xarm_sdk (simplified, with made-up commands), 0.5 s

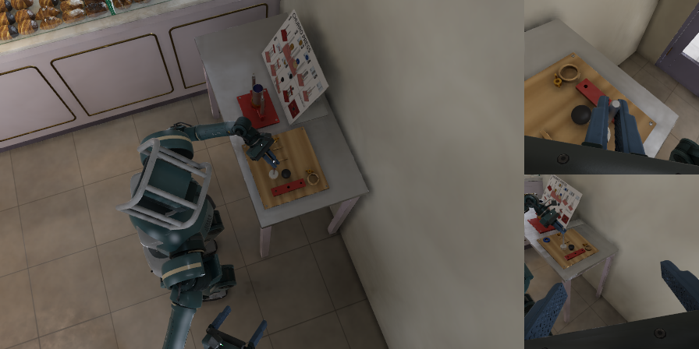R 176 -398 545, 69 60 -40, 72 -55 43, 110. L 436 172 168, 48 -63 -62, -80 -61 0, 9. Base. Camera 193 -478 1819, 10 35 -93, 97 -26 1
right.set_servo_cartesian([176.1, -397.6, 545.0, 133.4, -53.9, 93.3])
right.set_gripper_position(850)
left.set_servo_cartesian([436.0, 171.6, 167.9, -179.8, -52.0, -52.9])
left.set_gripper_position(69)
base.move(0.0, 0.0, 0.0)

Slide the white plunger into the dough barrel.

right.set_servo_cartesian([175.8, -397.5, 544.9, 133.4, -53.9, 93.3])
left.set_servo_cartesian([430.6, 274.5, 224.1, -179.9, -52.0, -33.3])
left.set_gripper_position(0)
base.move(-0.1, 0.2, 0.0)
